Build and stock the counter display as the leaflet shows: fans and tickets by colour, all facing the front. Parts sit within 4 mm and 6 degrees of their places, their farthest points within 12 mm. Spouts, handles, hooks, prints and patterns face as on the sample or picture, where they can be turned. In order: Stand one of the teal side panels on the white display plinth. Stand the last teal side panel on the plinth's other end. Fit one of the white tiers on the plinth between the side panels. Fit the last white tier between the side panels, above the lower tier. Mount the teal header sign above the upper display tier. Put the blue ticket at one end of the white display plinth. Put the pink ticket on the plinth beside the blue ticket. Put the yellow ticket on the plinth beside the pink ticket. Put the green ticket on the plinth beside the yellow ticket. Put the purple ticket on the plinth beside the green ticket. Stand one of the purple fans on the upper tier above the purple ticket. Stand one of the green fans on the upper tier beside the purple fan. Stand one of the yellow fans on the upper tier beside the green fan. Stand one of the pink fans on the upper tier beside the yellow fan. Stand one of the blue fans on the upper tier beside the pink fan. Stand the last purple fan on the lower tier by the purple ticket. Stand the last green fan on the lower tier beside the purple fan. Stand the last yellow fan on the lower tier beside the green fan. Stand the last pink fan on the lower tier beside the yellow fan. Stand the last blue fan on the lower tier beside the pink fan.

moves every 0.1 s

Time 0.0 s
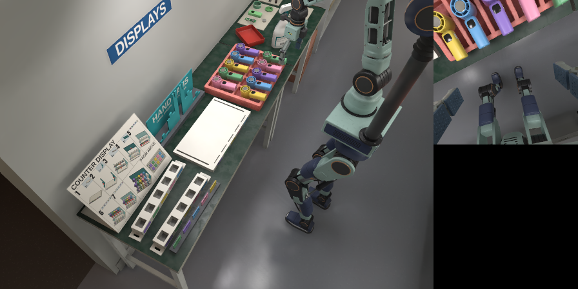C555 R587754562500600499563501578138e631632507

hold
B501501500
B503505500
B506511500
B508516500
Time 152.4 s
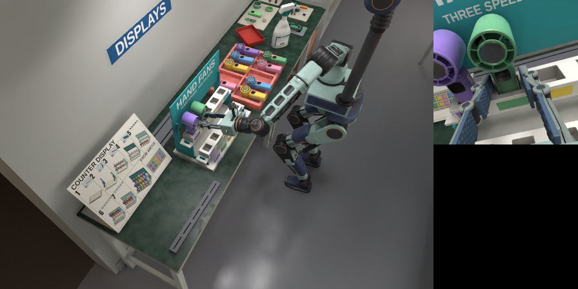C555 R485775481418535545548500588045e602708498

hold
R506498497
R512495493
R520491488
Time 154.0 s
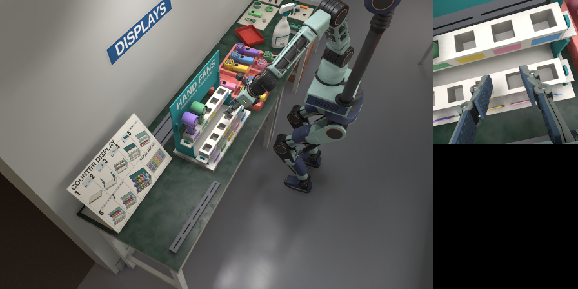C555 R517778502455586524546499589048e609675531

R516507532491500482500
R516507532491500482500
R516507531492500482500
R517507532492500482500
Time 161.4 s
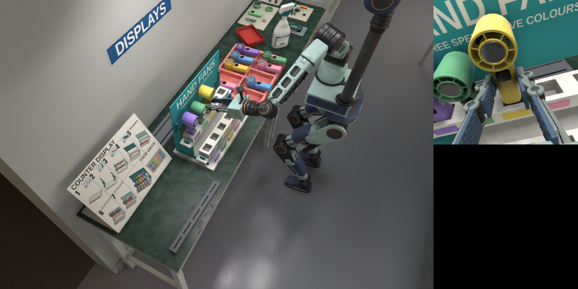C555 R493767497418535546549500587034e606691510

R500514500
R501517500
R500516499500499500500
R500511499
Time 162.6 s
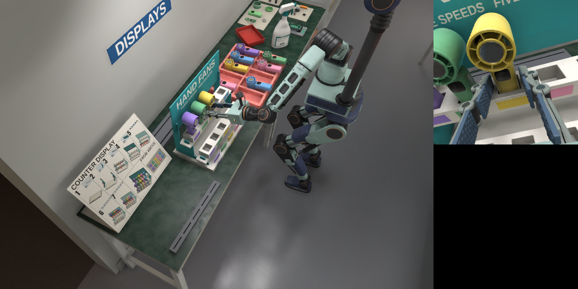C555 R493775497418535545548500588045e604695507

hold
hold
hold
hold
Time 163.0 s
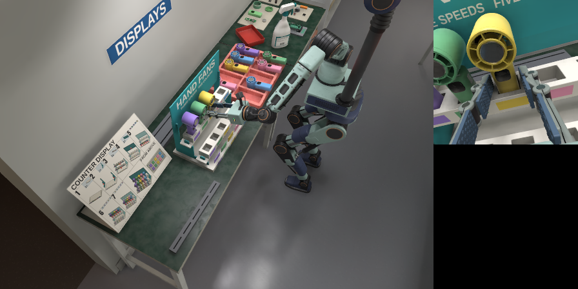C555 R493775497418535545548500588045e604695507

hold
R506497497
R513494493
R520491488
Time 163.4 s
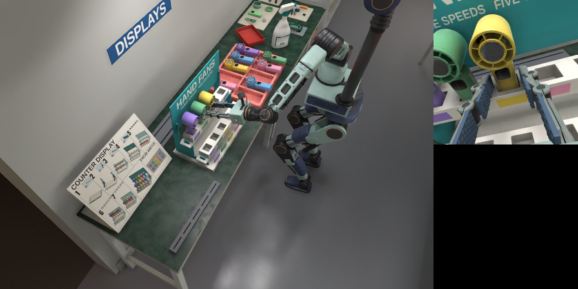C555 R496774496418535545548500588045e606693507

R525491486499501499500
R532497487497501495500
R535505493496500491500
R534511503494499487500
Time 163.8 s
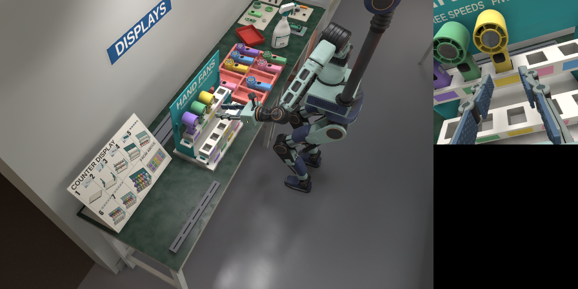C555 R507772491420540544548500588045e612688509

R532516514492500484500
R528517524491500483500
R525516528491500482500
R521514532491500482500
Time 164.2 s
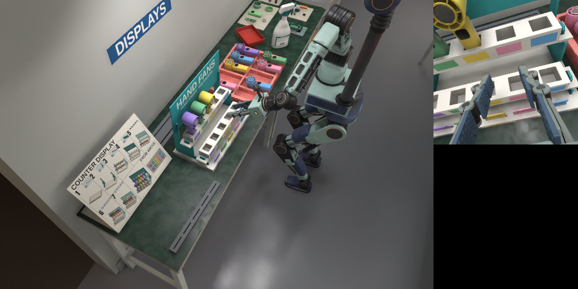C555 R522779499433565536547499588045e614677523

R518513535491500482500
R514512537492500482500
R512511539491500482500
R510510540491501482500
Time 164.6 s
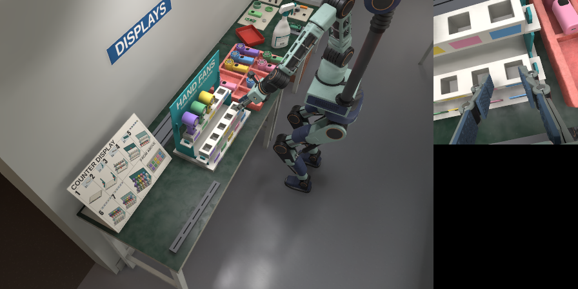C555 R529785515453584525546499589045e615670539

R508508540492500483500
R505508540492500483500
R503507541491500482500
R500505540491499482500
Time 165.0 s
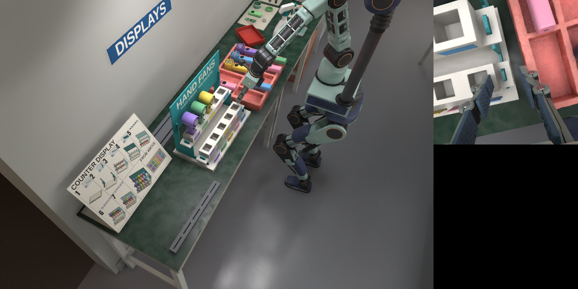C555 R531788532476596514546499589045e612668552

R497505540492499483500
R494505541492500483500
R492503539491500483500
R488502539491499483500
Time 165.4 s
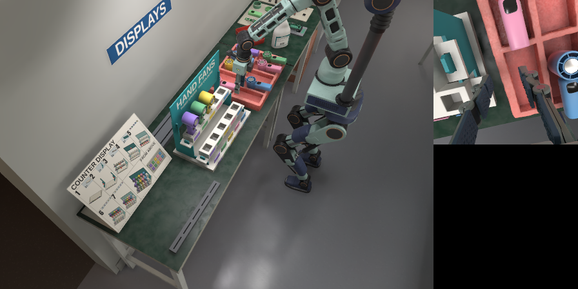C555 R529789549501600500546499589045e601672562

R483501537491499483500
R478500533492500483500
R474500529492500483500
R471499522492500484500
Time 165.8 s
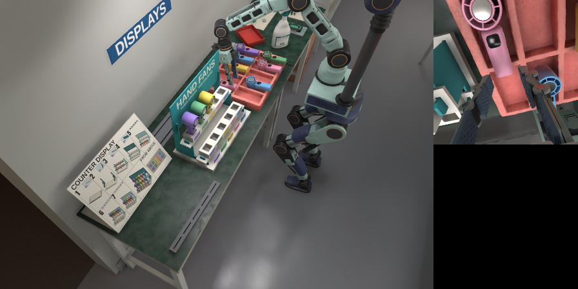C555 R519789563526596487545500589045e582687573

R470499515493500486500
R476501507496499491500
R483503503499500496500
R491502499500500499500
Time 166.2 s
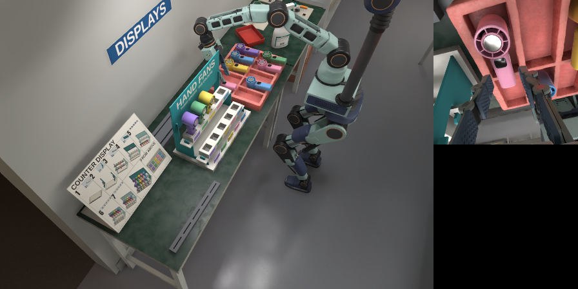C555 R509789568540589480544500590045e566708577

R497501499
hold
hold
R501505499
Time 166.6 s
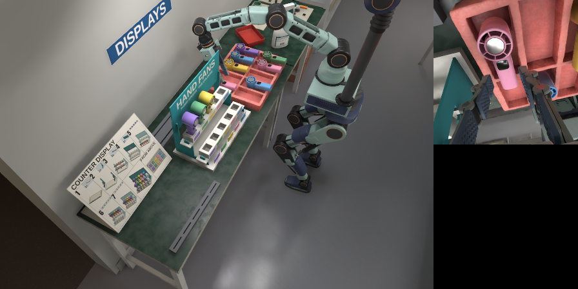C555 R508789568540589480544500590045e566710576

R503511497501500500500
R507518495
R510523494501500501503
R509521496
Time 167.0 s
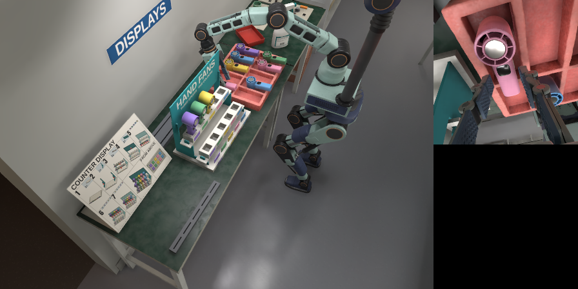C555 R511796566540590481544499590045e567708576

R506514497500500500500
R503506499
hold
hold
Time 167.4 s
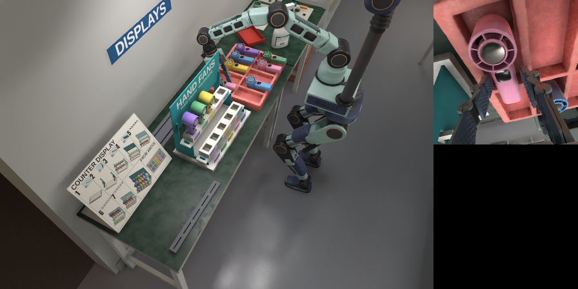C555 R512800565540590481544499590048e567707576

R500500500500500500476
hold
hold
hold
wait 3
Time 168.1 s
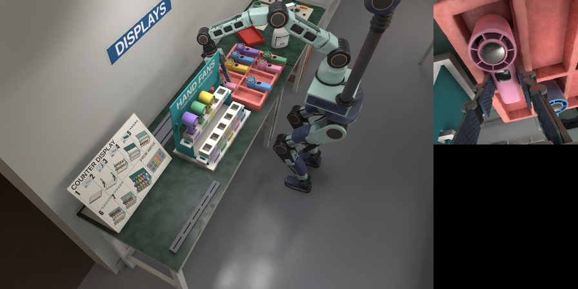C555 R512800565540590481544499590035e567707576

hold
hold
hold
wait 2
R500494500
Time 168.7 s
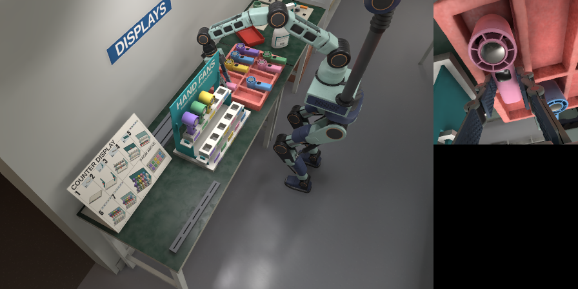C555 R512800565540590481544499590034e567707576

R500486500
R500475500501500501500
R502469499501500503500
R506468498504500507500
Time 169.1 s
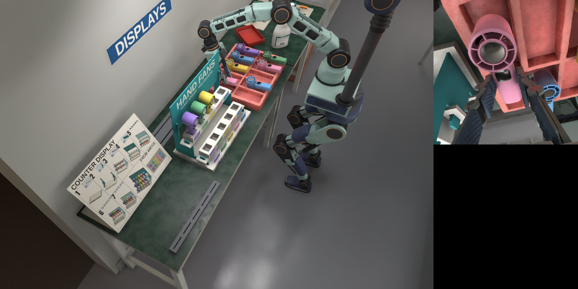C555 R513789565537591482544500590034e570702575

R511471496507500512500
R516476492508500515500
R518479488508500516500
R518482484508500516500
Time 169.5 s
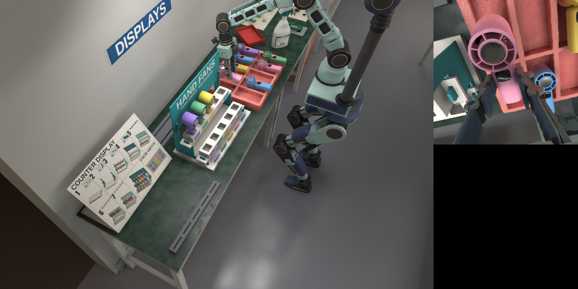C555 R520779561515599494545499589034e589680569

R517485481508500516500
R516486478508500516500
R514487476508500516500
R510488474508500515500
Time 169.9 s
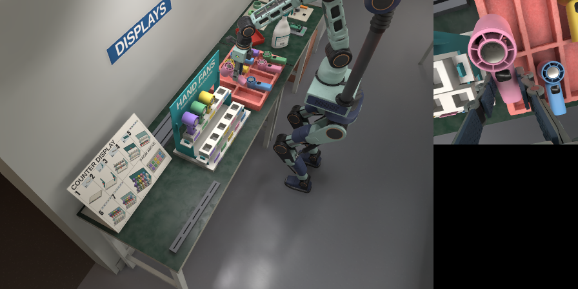C555 R527774551490599506545499589034e610668562

R508489472508501516500
R505489472509501516500
R503490471509500516500
R499491471508500515500
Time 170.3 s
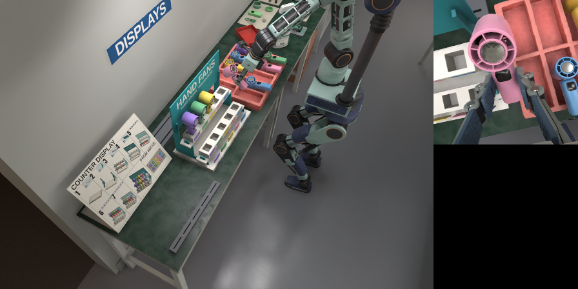C555 R529770541469593518546498589034e622664557

R497490470507500516500
R494491471507500516500
R491491471508501517500
R487492473509501517500
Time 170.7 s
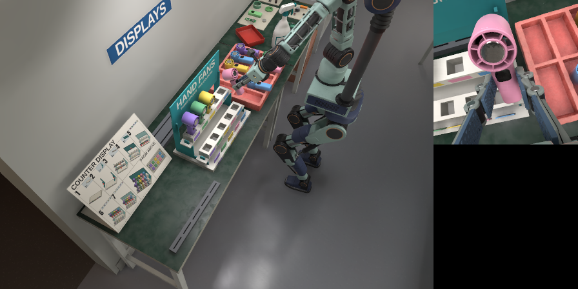C555 R526766527446578530547499588034e623664552

R484491473508500517500
R482492476508500516500
R479493478508500517500
R476495480508500517500
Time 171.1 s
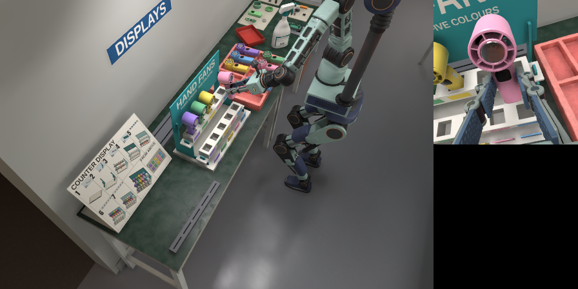C555 R517763517429558539547499588034e617668541

R475496483508500517500
R474498488508500516500
R475500492507500514500
R479502497505500509500
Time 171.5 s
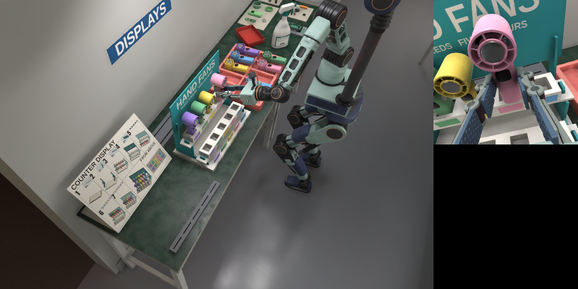C555 R506763512419537545548500588034e608677529

R485503500502499505500
R492502502
hold
hold
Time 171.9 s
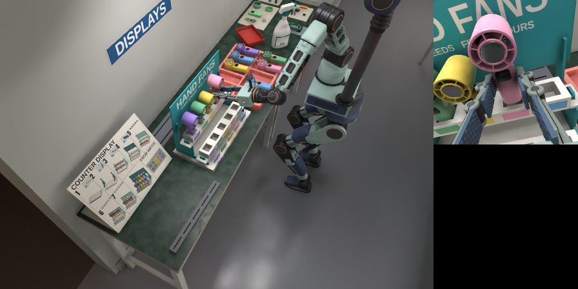C555 R503764512417534544547500588034e605679526

hold
R498503500500501500500
R496507500
R496510500
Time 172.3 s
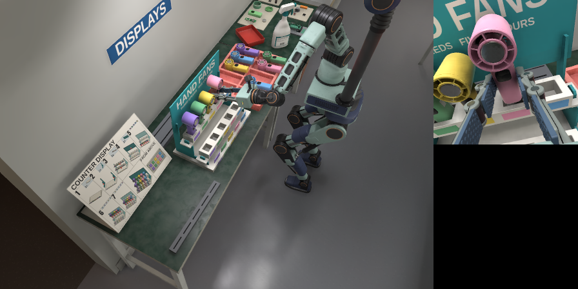C555 R502766512418535545548500588034e604680525

R498512500
R499515499
R500517499
R501515499
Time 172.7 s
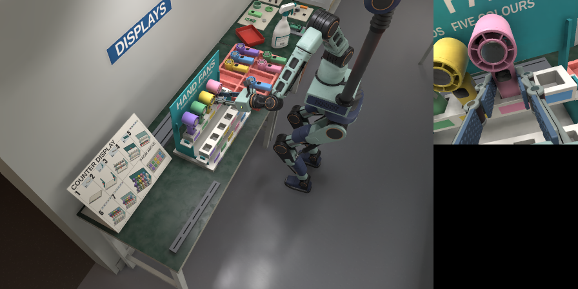C555 R501773512418534545548500588034e602684523

R501511500
R501506500
hold
hold
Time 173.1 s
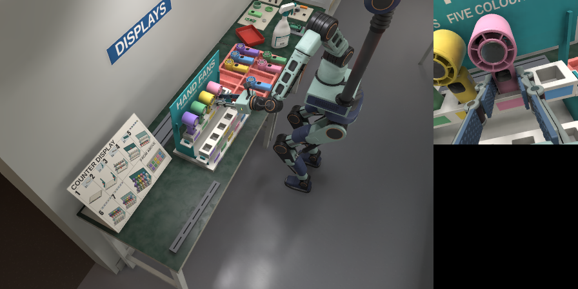C555 R502775512418534545548500588034e601685521

R500500500500500499511
hold
R500500500500500500500
R500500500
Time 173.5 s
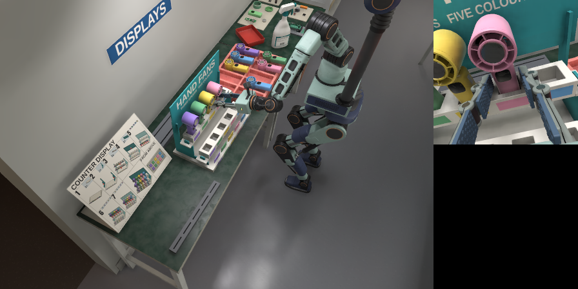C555 R502775512418535545548500588045e601685522

hold
hold
hold
hold
R506498497
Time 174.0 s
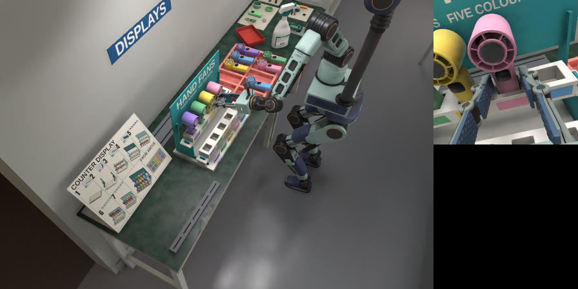C555 R502775512418534545548500588045e601685522

R512495493
R520491489
R525490487499500499500
R528493490497500495500
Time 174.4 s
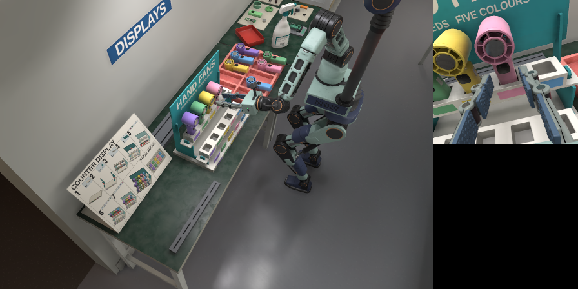C555 R510771508418535545548500588045e605682522

R527498497495500490500
R520507509493500486500
R512514519492500484500
R507518524492500483500
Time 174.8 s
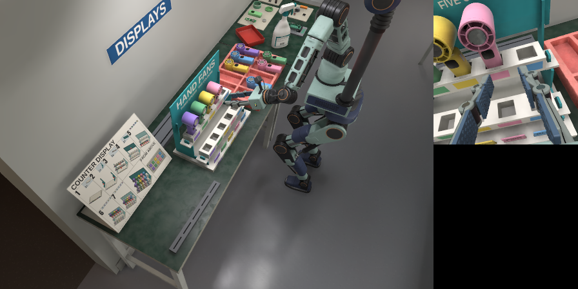C555 R518773509424551541548500588045e610675531

R506519524491500483503
R506518524491500483500
R507517526491500482500
R509515526491500482500
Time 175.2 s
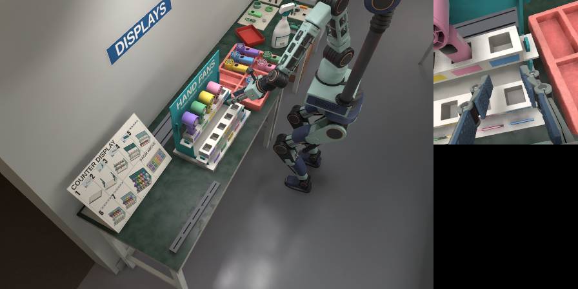C555 R522782521443576531547499588048e611670543

R510513526491499483500
R512511526492499483500
R514509526492500483500
R515508525491500483500
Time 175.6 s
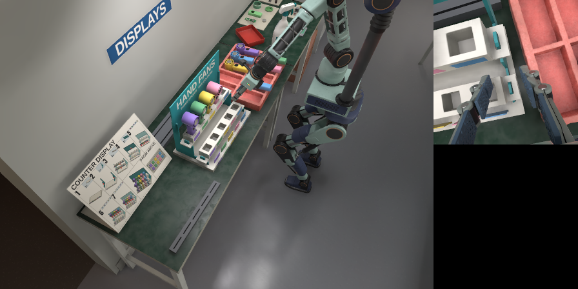C555 R526786531461590522546499589048e611668553

R516506526491500483500
R518504526491499482500
R519503525491499482500
R519503525491499482500
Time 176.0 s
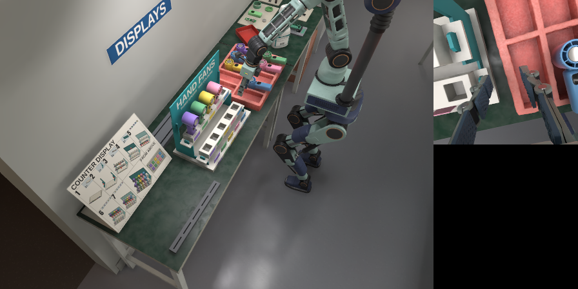C555 R533788542485599508546499589048e609668563

R519502524492499483500
R519501523492500483500
R519500523491500483500
R519500524491500482500
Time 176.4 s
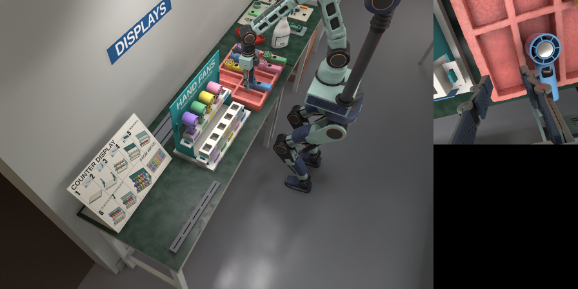C555 R541788552510599495545500589048e605670572

R520499525492499483500
R519499523492499484500
R518500521493500485500
R514502517496500490500
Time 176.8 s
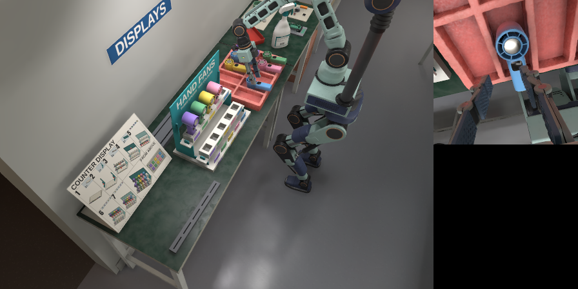C555 R550788562534592483544500590048e598675580

R511503513498500494500
R506502507
R502501503
hold
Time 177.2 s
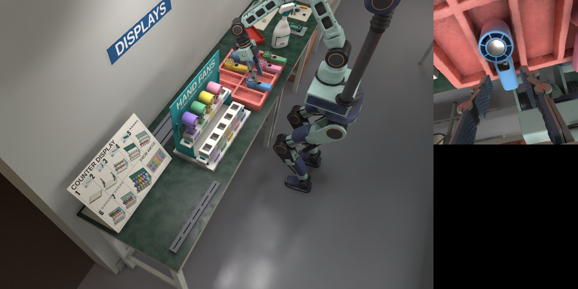C555 R553789567541589480544500590048e597677582

hold
R502505498
R505511497
R509519495
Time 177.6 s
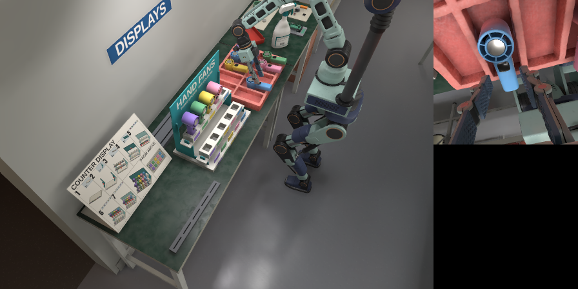C555 R554791566541589480544500590048e596677582

R512524494
R511522494
R507514496
R503506499
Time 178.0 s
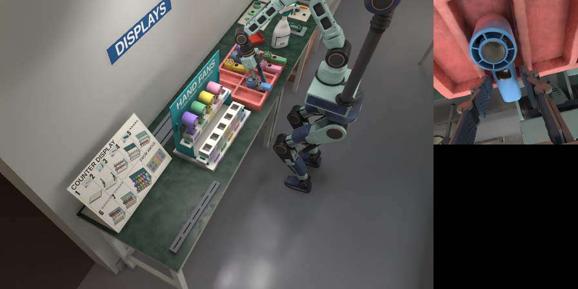C555 R559799564541589480544499590048e595678582

hold
R500500500
R500500500500500500476
hold
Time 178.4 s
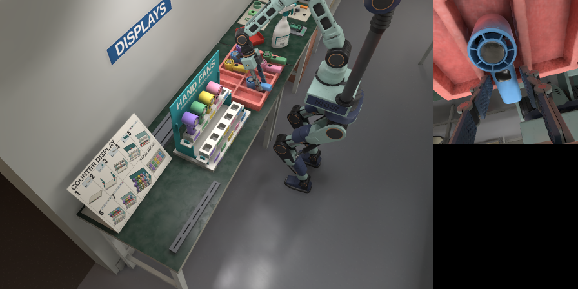C555 R559800564541589480544500590048e594678582

hold
hold
hold
hold
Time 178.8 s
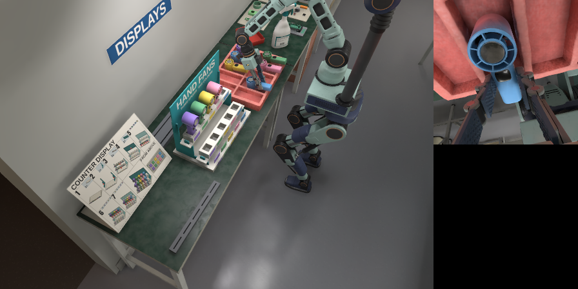C555 R559800564541589480544500590034e594678582

hold
hold
R500493500
R499485500
R498477499501500501500
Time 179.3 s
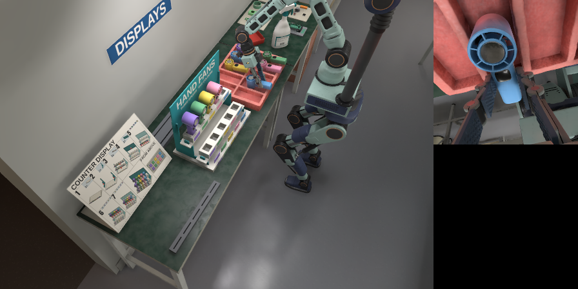C555 R559796564541589480544499590034e596677582

R496473497501500502500
R490478493503500506500
R484485489506500511500
R480491486508500515500
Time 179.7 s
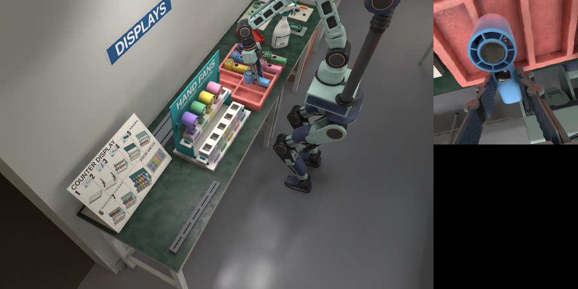C555 R554788561530594486545499590034e603672577

R478493483508500517500
R479494482508500517500
R480494482508500516500
R480494482509500517500
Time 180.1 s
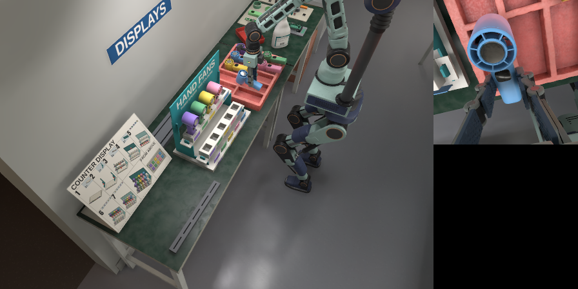C555 R545785553505600499545499589034e611667570

R480494481509500517500
R481493480508500517500
R482492480508500517500
R483491480508500517500
